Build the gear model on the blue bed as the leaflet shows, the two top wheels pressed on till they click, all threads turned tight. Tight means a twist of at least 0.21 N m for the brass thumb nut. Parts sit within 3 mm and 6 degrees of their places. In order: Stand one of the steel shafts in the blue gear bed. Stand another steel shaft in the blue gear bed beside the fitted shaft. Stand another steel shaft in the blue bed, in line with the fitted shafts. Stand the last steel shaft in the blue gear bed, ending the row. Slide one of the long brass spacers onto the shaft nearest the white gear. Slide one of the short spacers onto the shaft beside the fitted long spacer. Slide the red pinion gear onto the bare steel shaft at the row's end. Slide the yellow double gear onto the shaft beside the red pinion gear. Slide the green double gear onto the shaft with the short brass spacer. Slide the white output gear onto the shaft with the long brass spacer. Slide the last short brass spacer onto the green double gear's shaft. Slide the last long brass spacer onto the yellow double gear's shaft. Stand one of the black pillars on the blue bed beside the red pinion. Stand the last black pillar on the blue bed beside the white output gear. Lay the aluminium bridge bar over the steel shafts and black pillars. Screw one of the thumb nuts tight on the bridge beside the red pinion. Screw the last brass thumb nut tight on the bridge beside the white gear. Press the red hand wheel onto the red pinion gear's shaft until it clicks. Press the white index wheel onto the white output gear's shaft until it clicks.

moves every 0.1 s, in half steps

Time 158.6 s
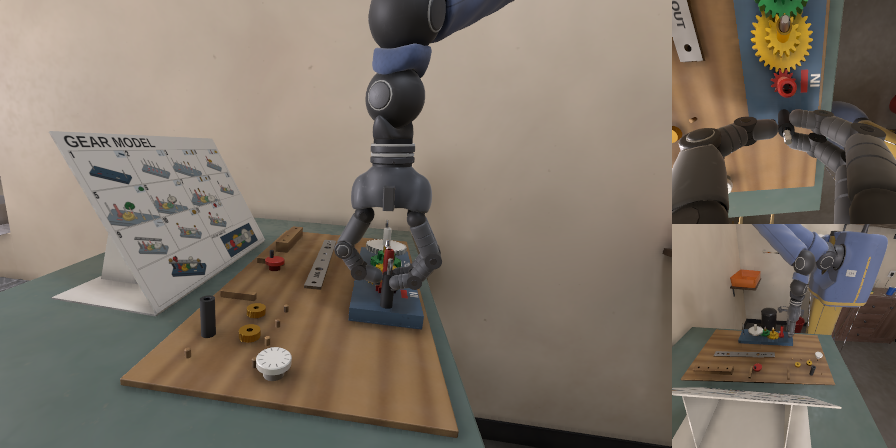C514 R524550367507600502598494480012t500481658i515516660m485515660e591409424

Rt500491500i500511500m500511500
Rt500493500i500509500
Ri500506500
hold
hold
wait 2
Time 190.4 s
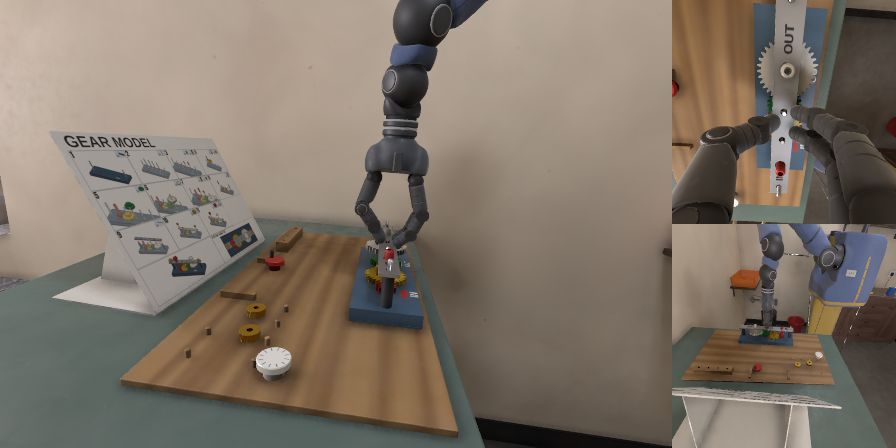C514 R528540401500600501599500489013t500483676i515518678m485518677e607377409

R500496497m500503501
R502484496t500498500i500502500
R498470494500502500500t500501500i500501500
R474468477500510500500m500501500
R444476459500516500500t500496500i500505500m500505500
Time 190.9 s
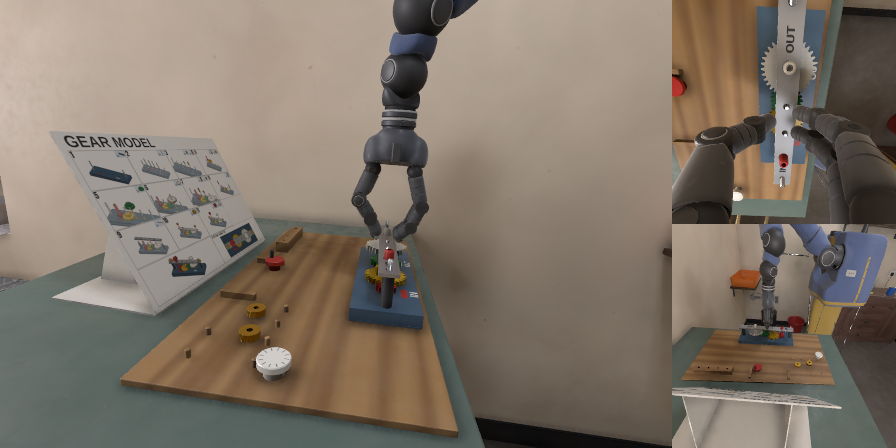C514 R526536399500600501599500486019t500479676i515520678m485520678e607375408

R423496447500518500500t500494500i500506500m500506500
R414514441500518500500m500505500
R413524440498518501500e412548514
R417524442498518501500e420558518
R420522444500520503500e415548504
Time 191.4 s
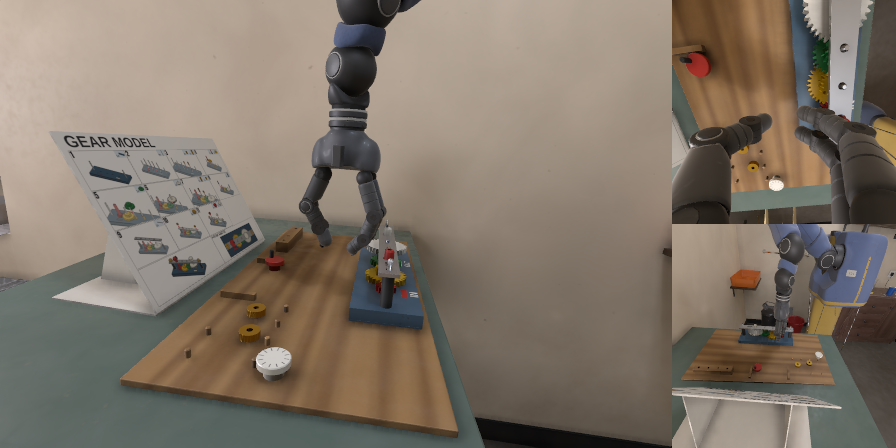C514 R503540384501600501595499469031t500473676i515526678m485526678e585383408

R419522442500520503500
R417524439500516503500
R415526440500514503500
R426524447500512503500
R440520457500512503500
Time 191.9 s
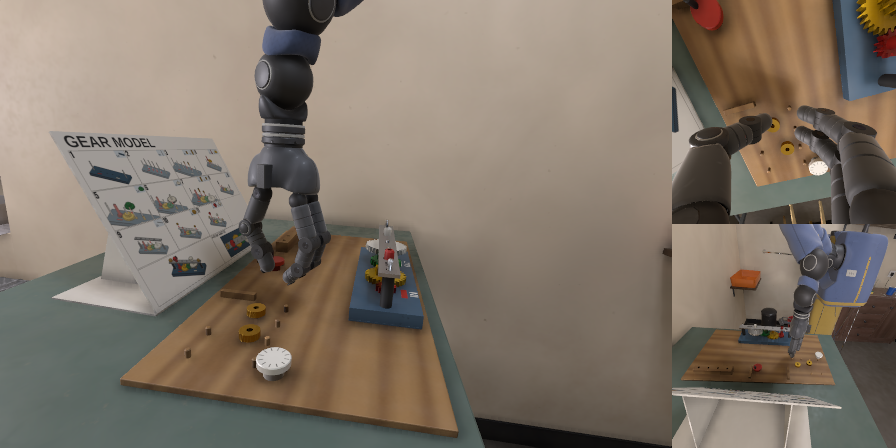C514 R481547369501600501589500455031t500473676i515526678m485526678e559388400

R459516470500512503500
R476514483500512503500
R490512490498508501500
R498510497
R502506499
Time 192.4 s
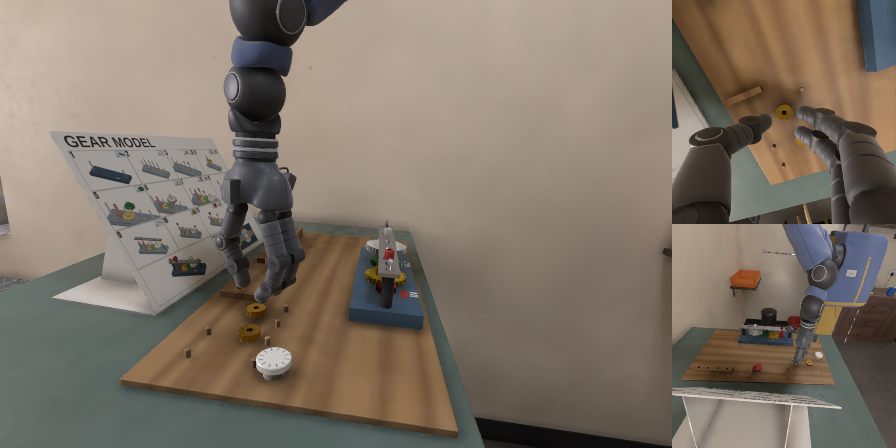C514 R475552365501600501585500448031t500473676i515526678m485526678e551391397

R502502499
R502500499
R502498499
hold
hold
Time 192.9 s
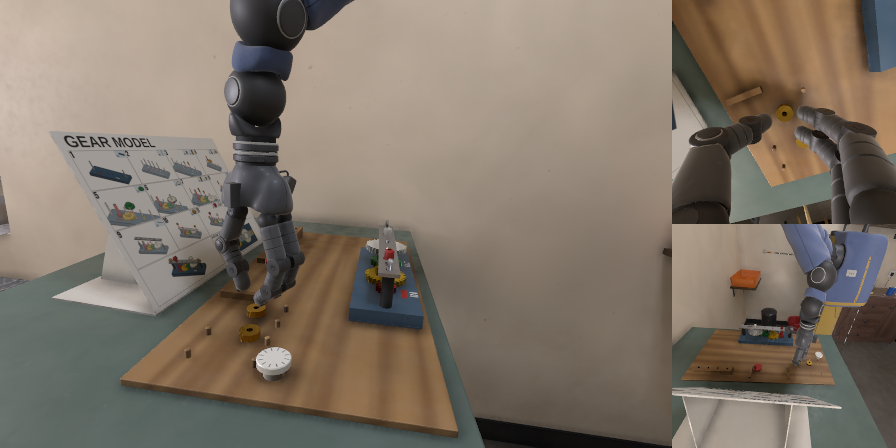C514 R475553365500600500585500448031t500473676i515526678m485526678e550392397

R503508498
R503520498
R502528499
R502528499
R500520497500500503500
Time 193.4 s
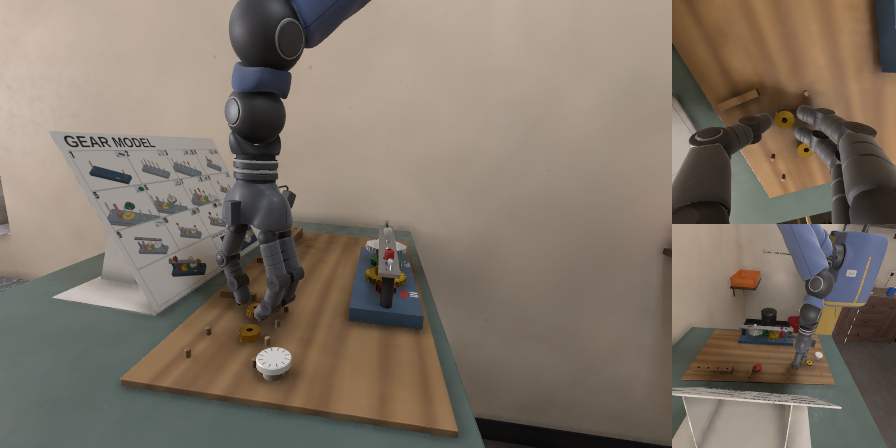C514 R475559365500600500585500448031t500473676i515526678m485526678e548395397

R502512496
R503504498
hold
hold
Rt500505500i500495500m500495500
hold
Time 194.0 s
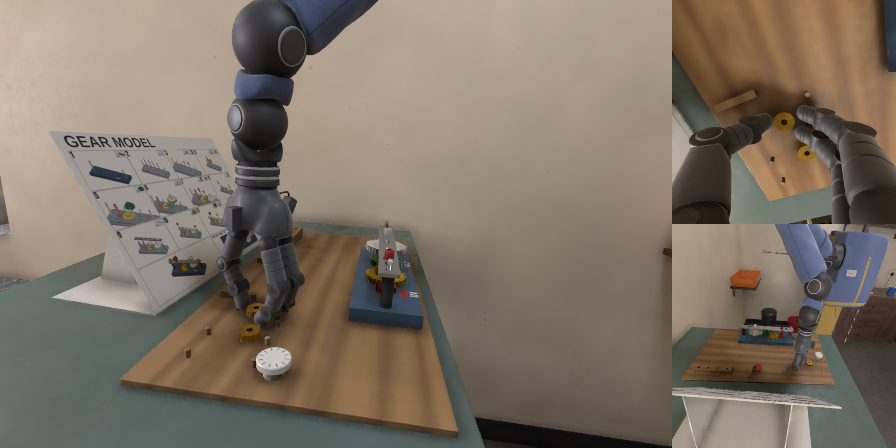C514 R475560365499600500585501448030t500473676i515526678m485526678e547396398

Rm500495500
Rt500505500i500495500m500495500
Rt500505500i500495500m500495500
Rt500499500i500499500m500495500
Rt500501499i500499499m500499499
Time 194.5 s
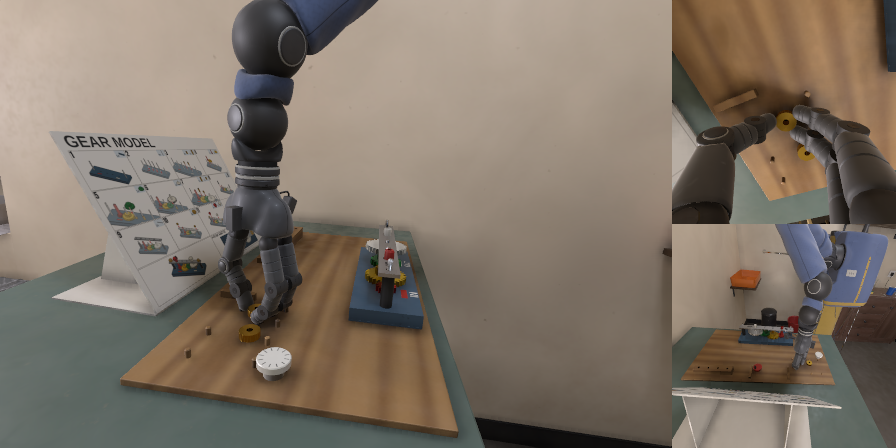C514 R475560365499600500585501448019t500478677i515521679m485519679e547396398

Rt500505498i500497498m500497498
Rt500505498i500498499m500499499
Rt500504499
hold
hold
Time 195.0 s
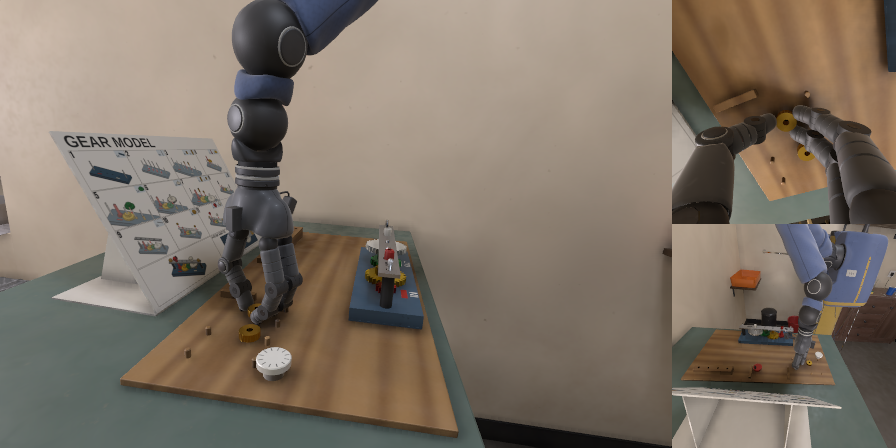C514 R475560365499600500585501448019t500479676i515521678m485519678e547396398

Rm500498499
R504490499
R509476499500496500500
R527460496500490500500
R554448493500482500500
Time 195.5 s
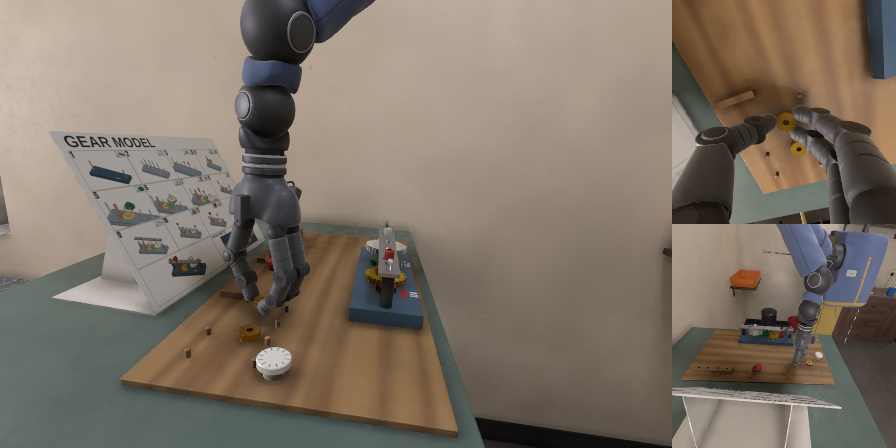C514 R479555365499600500588501452019t500479676i515521678m485519678e551394399

R579442493500480500500
R593440493502482499500
R597440492502482499500i500497499
R597442492500478497500t500504499m500497499
R597444495500478497500
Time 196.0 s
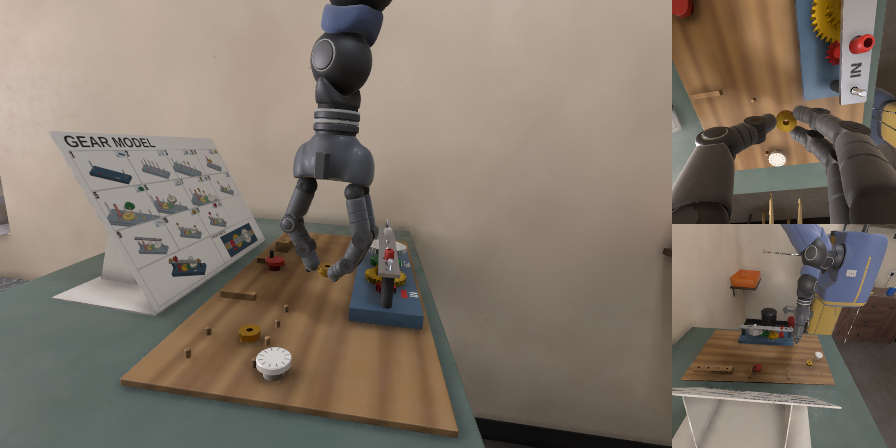C514 R503540363499600500595501470019t500479676i515521678m485519678e575384405

R596446493500482497500
R590450492500484497500e597510536
R577458494500484497500e586526542
R561472496500484497500e563520529
R537486496500486497500e530506511
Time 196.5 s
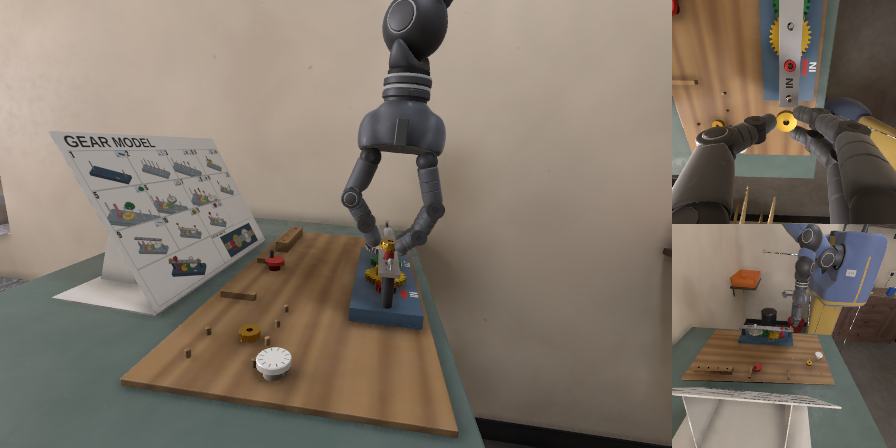C514 R523530362499600500599501485019t500479677i515521678m485519678e599384414

R519498496500488497500
R508502497
R503504498
R502504499
R503502498t500503499m500498500
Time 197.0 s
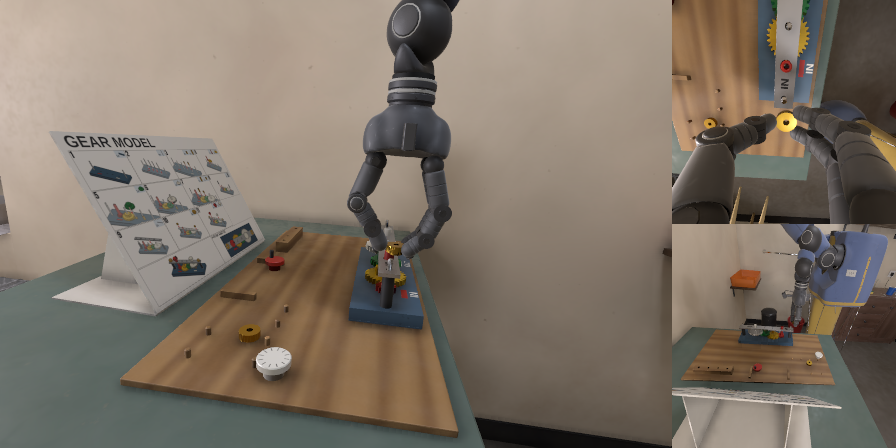C514 R524531362500600500599500488019t500479677i515521678m485519678e600385414

R503500498
hold
R500498497
hold
hold
hold
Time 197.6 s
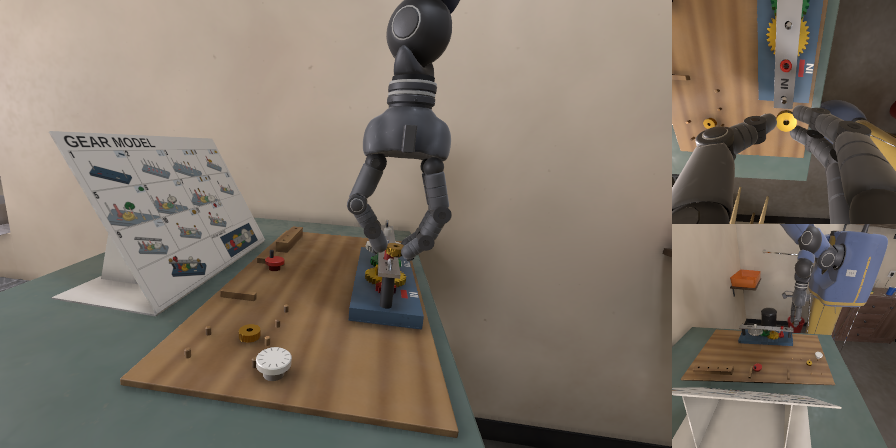C514 R524532362500600500599500488019t500479677i515521678m485520678e599385414

R501498502
R502500506
R500502507m500497499
R500502507
R500500507
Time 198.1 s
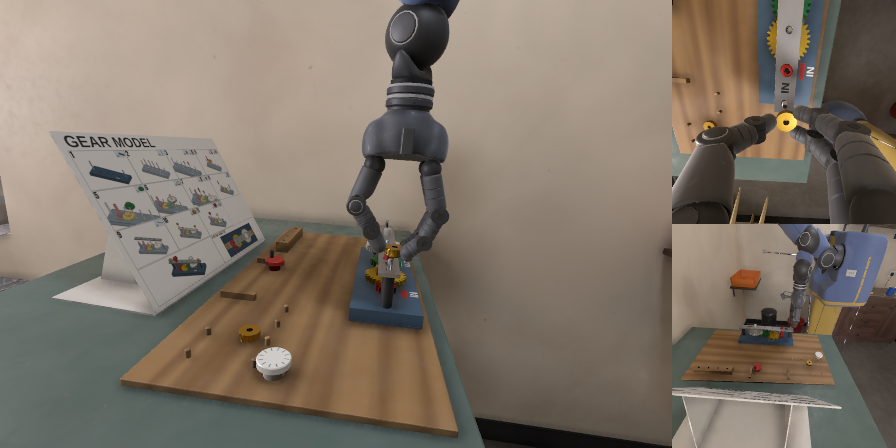C514 R524533364500600500599500489019t500479677i515521678m485519678e600386415

R500500507
R499500508
R499500508
R500502507
R502504506
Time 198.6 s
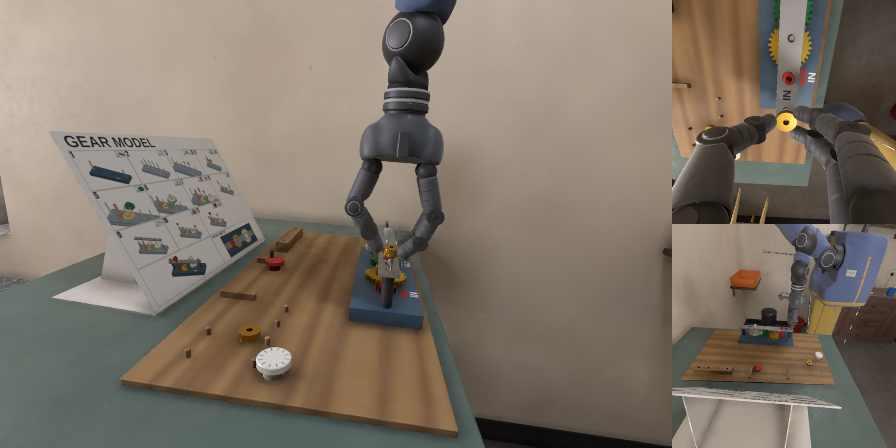C514 R523534366500600500599500489019t500479677i515521678m485519678e601387416

R502506503
R502506499
R500506497
R502508499
R502508499
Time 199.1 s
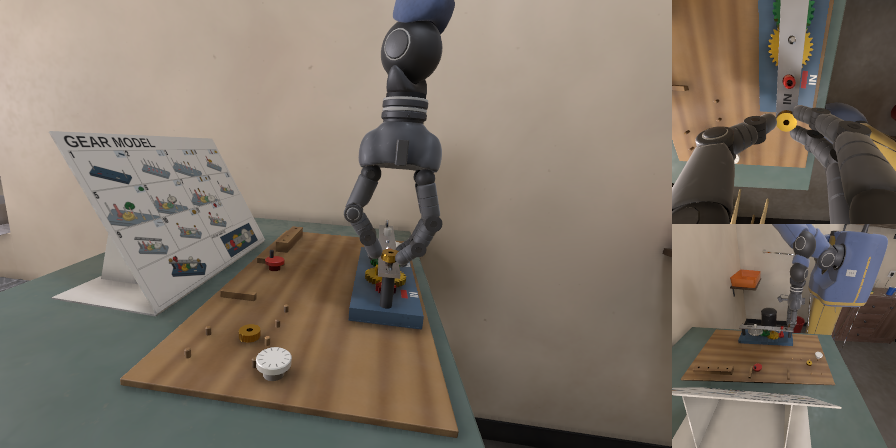C514 R523536367500600500599500488019t500479677i515521678m485519678e600389416

R502508499
R502508496
R502508496
R502496499
hold
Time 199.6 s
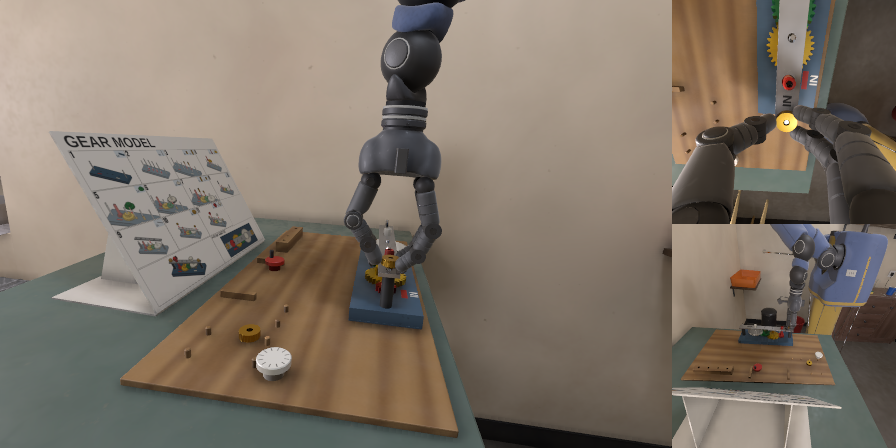C514 R524538367500600500599500488018t500479676i515521678m485519678e599390417

hold
R500496497
hold
hold
R500496497501516502500
R500496497501536502500t500506498i500495499m500495498
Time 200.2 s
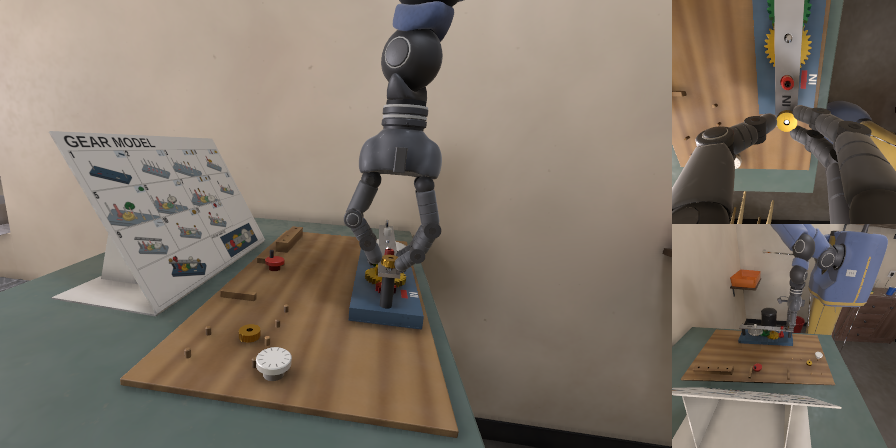C514 R523538367499600500598501480019t500479676i515521678m485520678e599390417

R500496497500562500500m500494498
R500496497498584501500t500506498
R500496497498596501500t500506498
R502494496498600501500i500494498
R501496494500600500500
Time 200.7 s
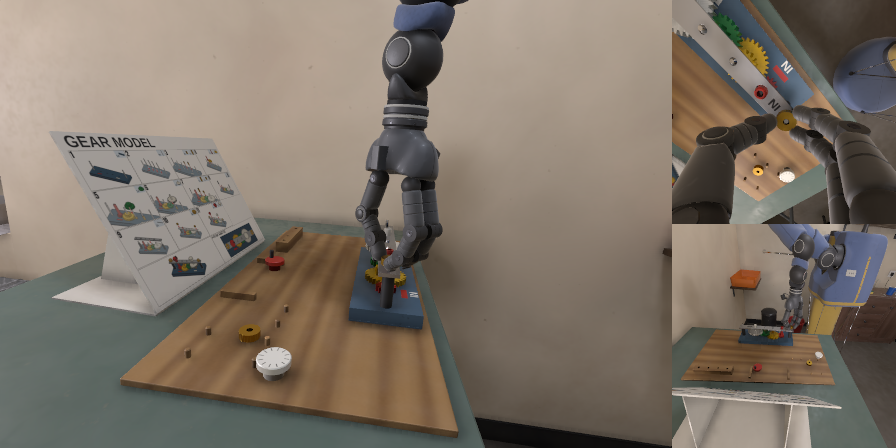C514 R524538367499600500554501416018t500479677i515520678m485518678e600393419

R500496493500600500500e500512507
R498496494498600501500
R499496496498600501500
R502496496498600501500t500508497i500496499m500499500
R501496494498600501500e504514509
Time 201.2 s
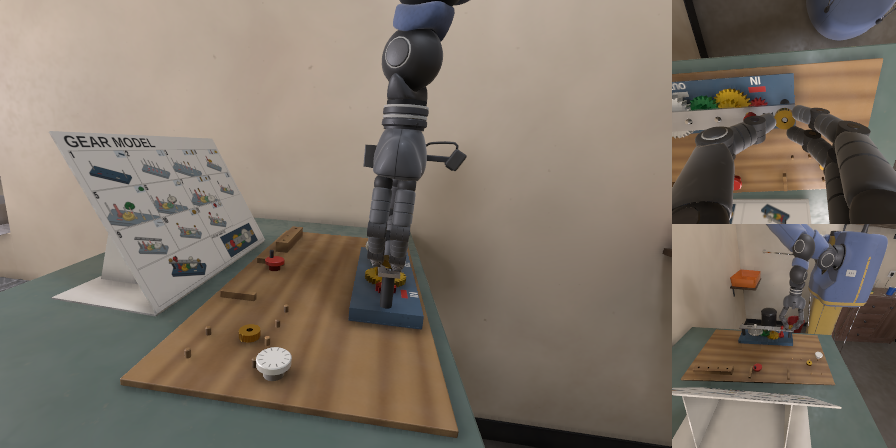C514 R524538368499600500466500406017t500478677i515519678m485515677e601396421

R501496494498600501500
R500496493498600501500i500497499m500499499
R500496493498600501500
R500496493497600500500i500498500
R498496494498598501500i500499500
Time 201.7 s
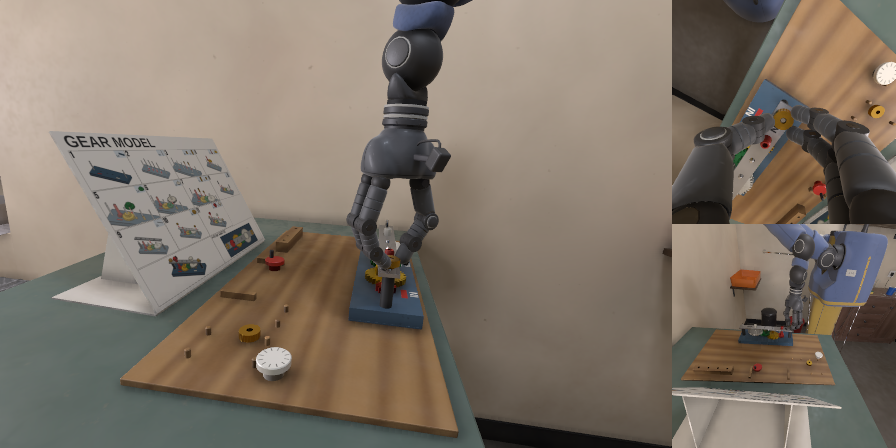C514 R524538368500600500405500469018t500476677i515518678m485514676e601399422

R498496494498598501500
R498496494498592501500
R498496494498570501500
R497496495498540501500t500507498
R497496495500504500500t500501500
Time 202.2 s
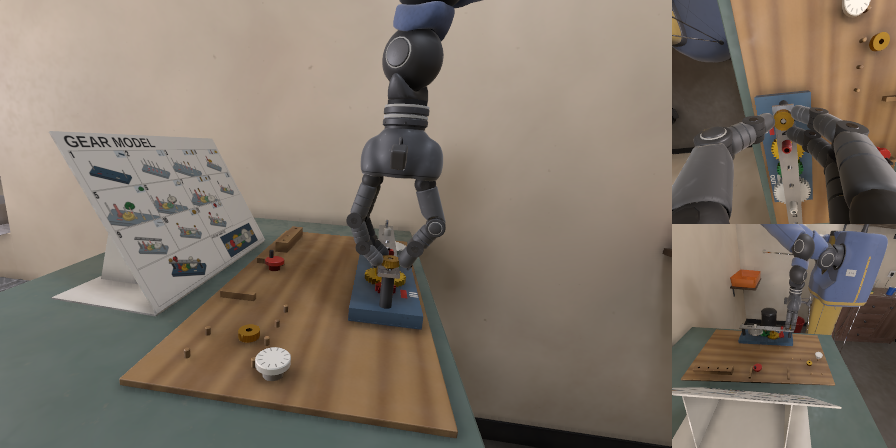C514 R524538367500600500404500528018t500476677i515518678m485515676e602402424

R497496495500468500500t500499500i500501500m500501500e498496497
R497496495501434502500t500498500i500503500m500503500
R499498496501412502500t500498499i500504500m500503500
R500498497500402500500m500503500
R502498499500400500500
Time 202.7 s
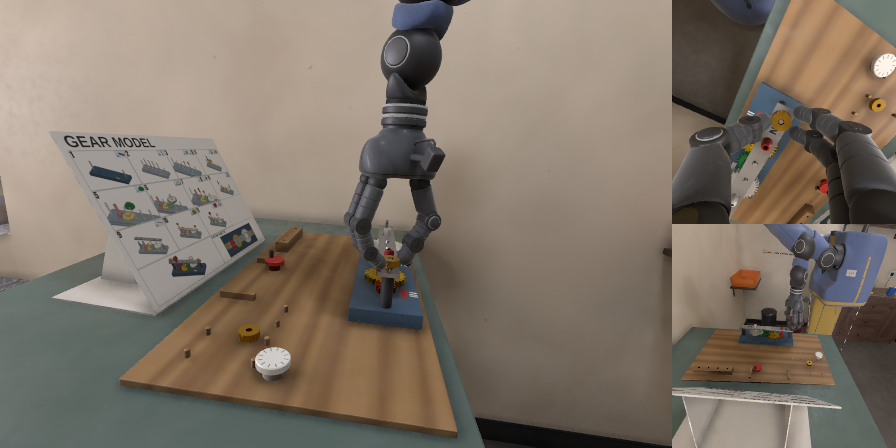C514 R523538367500600500408500460026t500472677i515522678m485518676e601399422

R502496499500402500500
R502496499502404499500
R500496497503404500500t500502500i500501500m500503500e495488493
R502496496501402502500i500502500m500504501
R503498498500402500500t500502500m500504501
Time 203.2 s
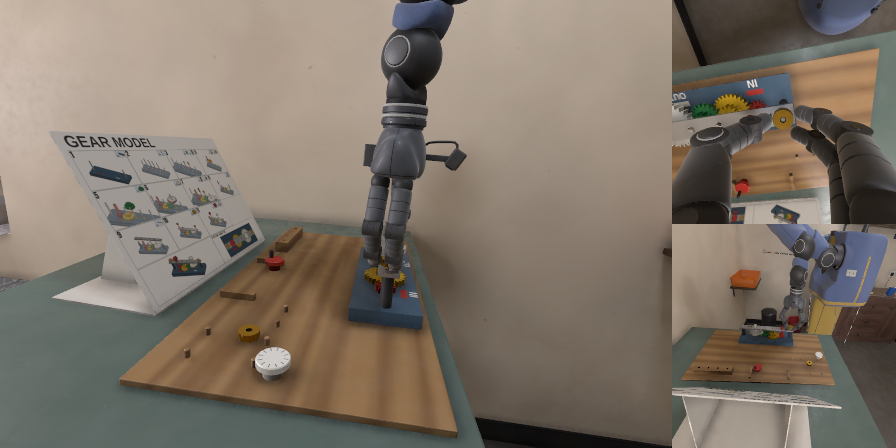C514 R523538367499600500475500403026t500473677i515523678m485521677e601396421

R503498498502402499500m500503501
R500498497502402499500m500502501
R500496497500402500500m500502501e498490494
R502496499501402502500
R502496499501404502500
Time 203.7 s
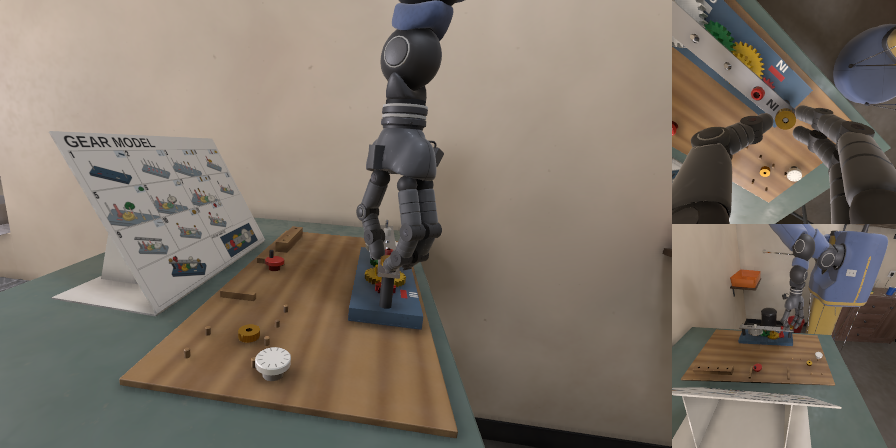C514 R523538367499600500561500421027t500474677i515524678m485524678e600393419

R503498498502404499500
R502498499502402499500
R500496497501402502500
R500496497501402502500
R503496498500402500500e500490493
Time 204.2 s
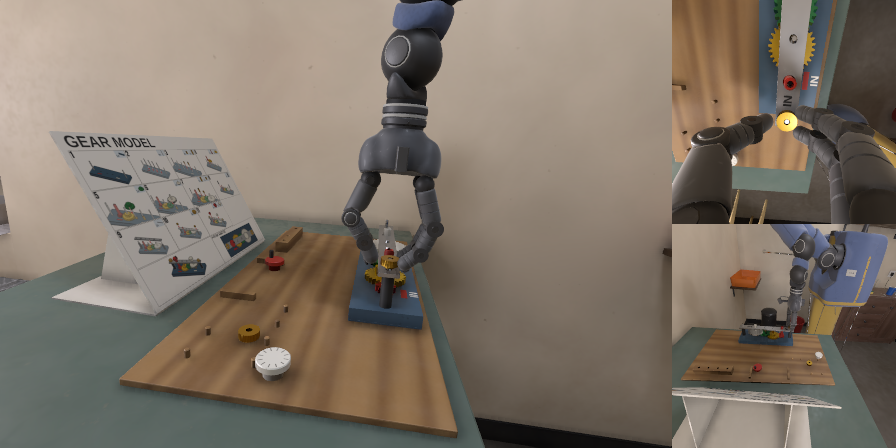C514 R523538367499600500600501499027t500474677i515524678m485524678e599390417

R503498498502404499500
R503498498502410499500t500505500i500496500m500495500
R505498497500432500500
R505500497500458500500t500505500i500496500m500495500
R505500497501480502500t500501500i500496500m500495500
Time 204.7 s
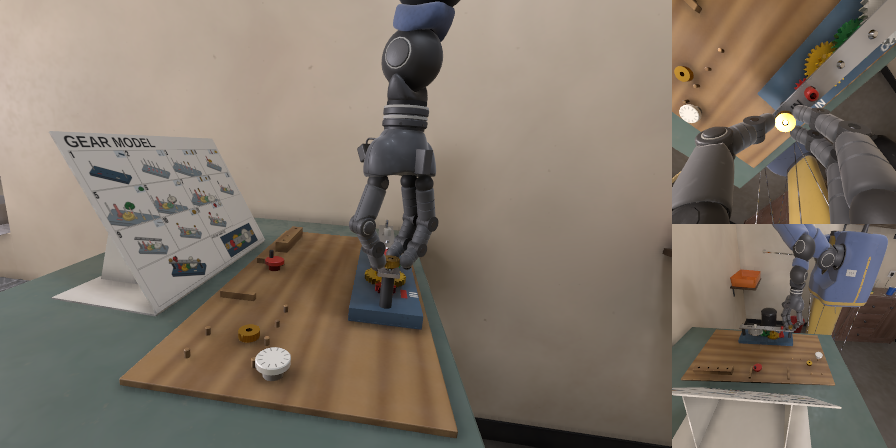C514 R524538367500600500582500557020t500477677i515520678m485519678e598387415

Ri500496500m500499500
R503498498500500500500i500496500
Rt500504498i500500499m500498499
R502498499500506500500t500507498i500498499m500496499
R502498499500518500500i500499499m500497499
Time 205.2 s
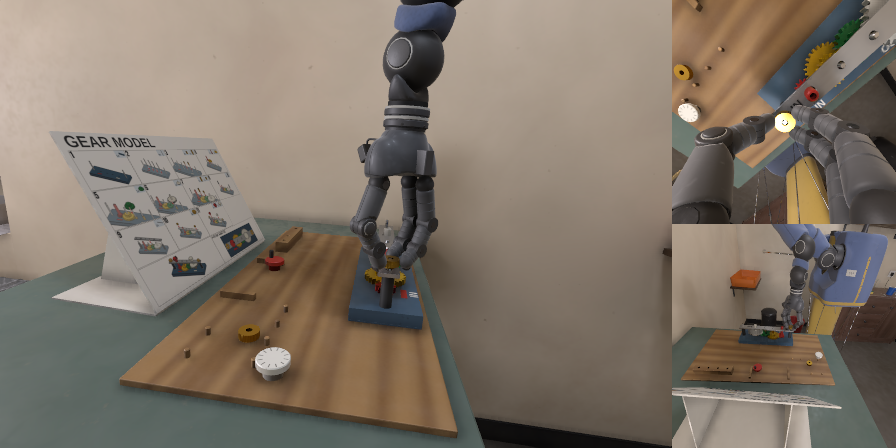C514 R524539367500600500583500555018t500478677i515519678m485518678e598388415

R502496499500538500500i500498499m500497499
R503496498500566500500t500507498i500497499m500496499
R503498498500588500500
R503498498500598500500t500508497i500496499m500495498
R503496498500600500500e504514509
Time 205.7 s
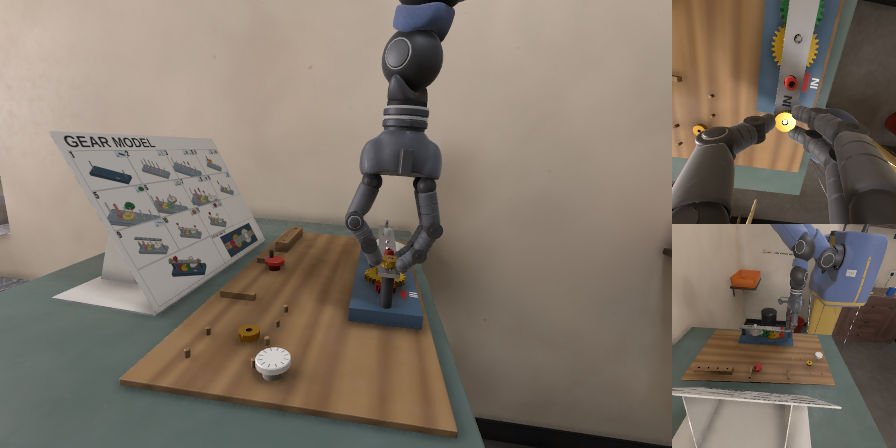C514 R524538367500600500599500488017t500478677i515519677m485517678e598390417

R503498498500598500500m500496499
R503498498498598501500
R505496497498598501500
R505496497500598500500e503512508
R504496495500598500500
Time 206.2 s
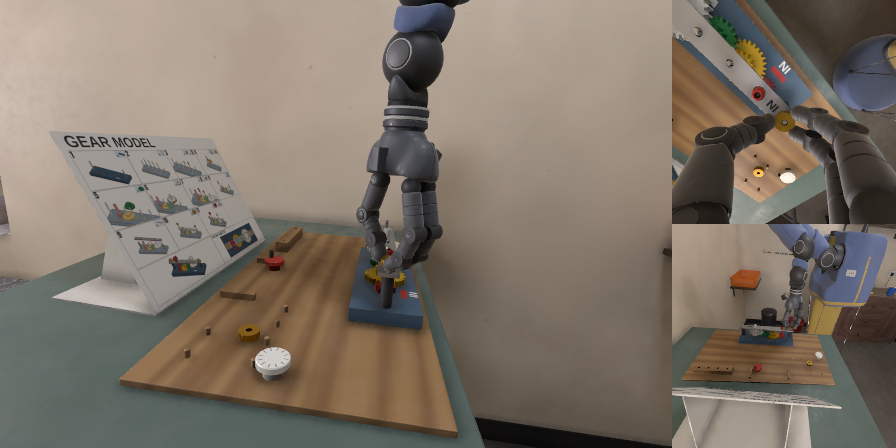C514 R524539367500600500552500415017t500477677i515518677m485517678e600393419

R502496496500598500500
R502496496500598500500
R504496495498598501500
R504496495498598501500
R502496496498600501500e503512505
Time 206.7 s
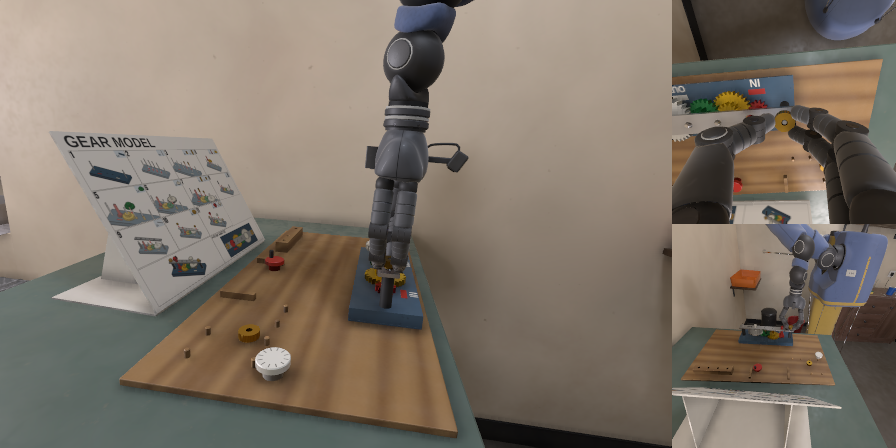C514 R524539367499600500465500406017t500477677i515518677m485517678e601397421

R501496494500600500500
R501496494500598500500
R501496494498598501500
R501496494498598501500
R501496494498598501500
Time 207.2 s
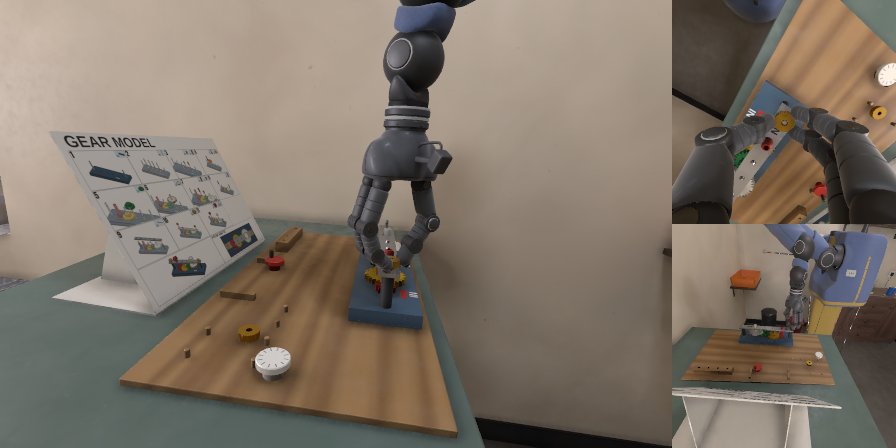C514 R524539367500600500405500470018t500477677i515518677m485517678e601399422

R499496496498598501500
R499496496500590500500
R499496496500568500500
R499496496501540502500t500506498i500499499m500498499
R499496496500504503500t500501500i500499500m500499500
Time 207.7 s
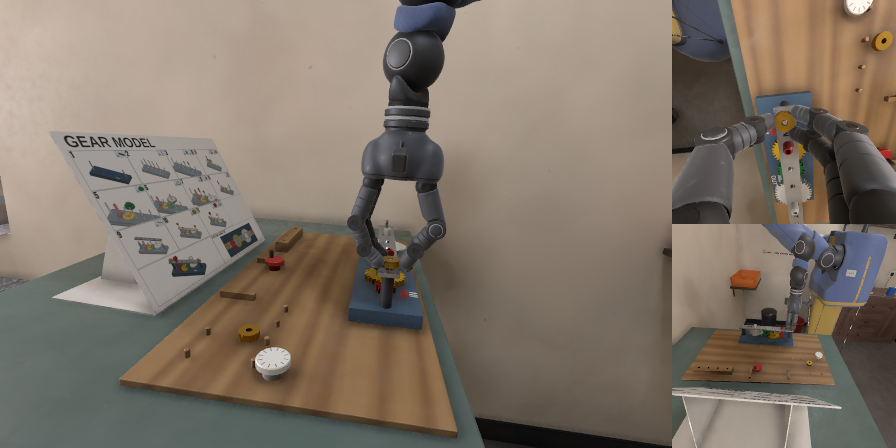C514 R524539367500600501404500529018t500477677i515518677m485517678e601401423

R499496496500468500500t500499500i500501500m500501500
R499496496500434500500t500497500i500502500m500502500
R499496496500410500500t500496500i500504500m500504500e503492498
R500496497500402500500
R502496499502402499500
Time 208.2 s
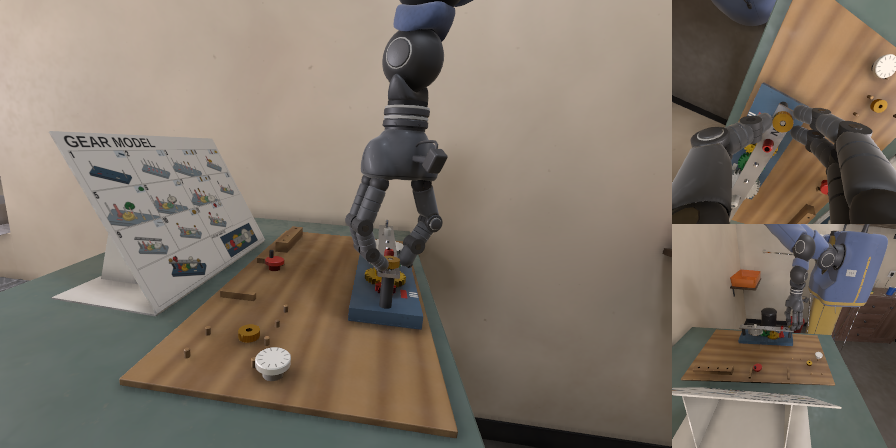C514 R524538367500600500408500460026t500473677i515522678m485521678e601399422

R502498499502402499500
R502498499500402500500t500501500i500501500m500503500
R503498498500402500500t500502499i500501500
R503496498500402500500
R500496497502404499500
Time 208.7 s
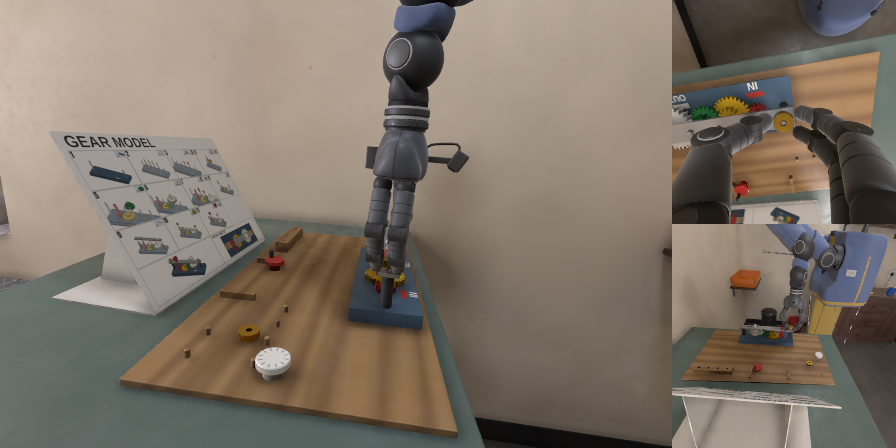C514 R524538367500600500475500403027t500474677i515523678m485524678e601397421

R500496497503404500500i500501500e495490493
R500498497501402502500
R503496498500402500500
R503496498502402499500t500501500
R500496497502402499500e495490493
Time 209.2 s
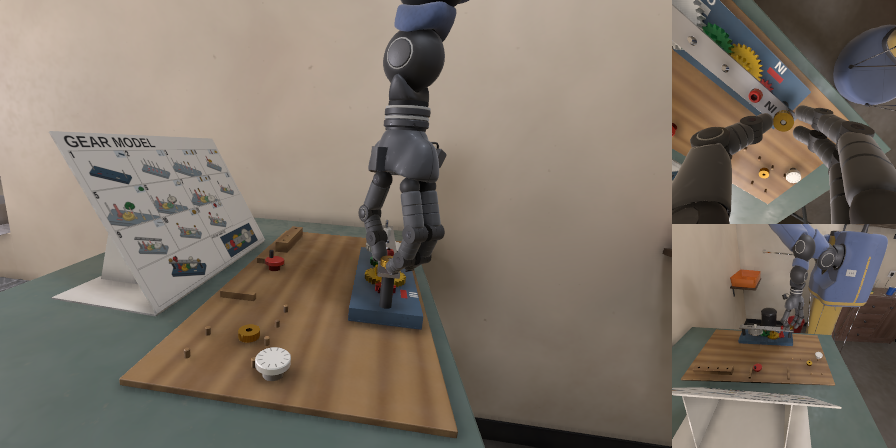C514 R524538367500600501561501421027t500474676i515524678m485524678e600393419

R500498497500404500500
R502498499500404500500
R502496499500402500500
R502496499502402499500e495488493
R503498498503402500500
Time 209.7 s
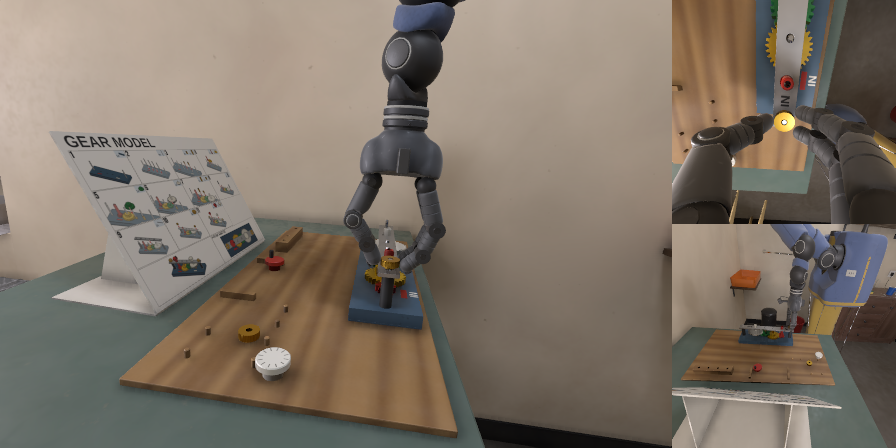C514 R524538367500600500600500499027t500475676i515524678m485524678e599390417

R502498496501402502500
R502498499500410500500t500505500i500496500m500494500
R502498499500432500500
R502498499500458500500i500496500e498496497
R503498498500480500500t500499500i500496501m500494500
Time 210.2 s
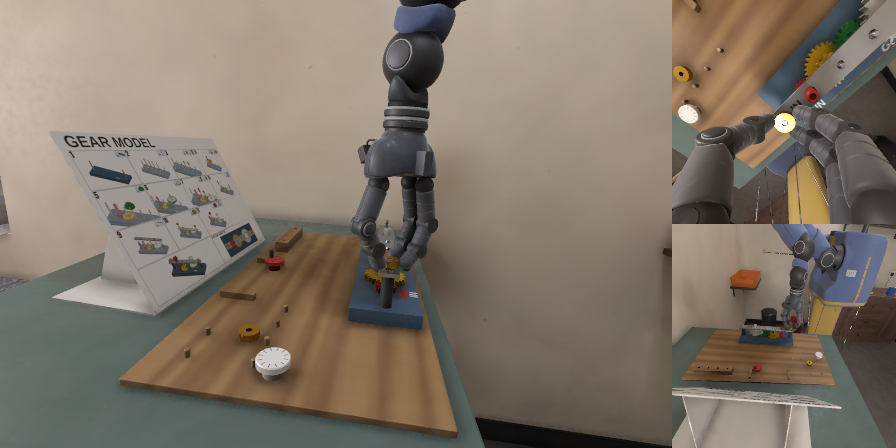C514 R524539367500600500582500557020t500477677i515520678m485519678e598388416

Ri500496501m500499500
Ri500495500
Rt500505499i500499499m500498499
R500496497500506500500t500508498i500498498m500495498
R500496497500520500500t500507498i500500499m500496499
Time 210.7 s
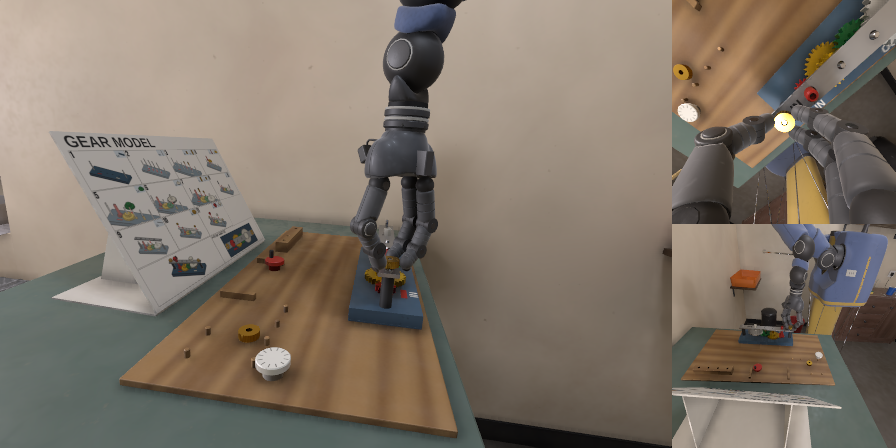C514 R524539367500600500583500555018t500477677i515519678m485517678e598388415

R500496497500538500500t500506498i500498499
R503496498500566500500i500497499m500496498
R503496498500588500500m500495498
R503496498500596500500t500506498
R502496499500598500500t500508498i500496499
